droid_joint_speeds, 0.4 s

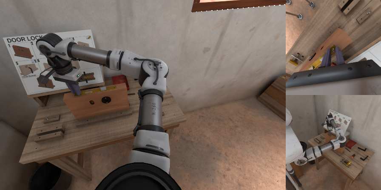R joints 17 96 -79 94 -83 100 -81, 695 271 219, 0 1 -100, 35 94 1, 16. Torso joints 687. Base. Camera 250 -7 639, 68 -6 -73, -9 -100 0

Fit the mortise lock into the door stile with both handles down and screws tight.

[0.00, 0.03, -0.03, 0.00, 0.02, -0.02, -2.12, 1.00, 0.000, 0.000, 0.000, 0.000]
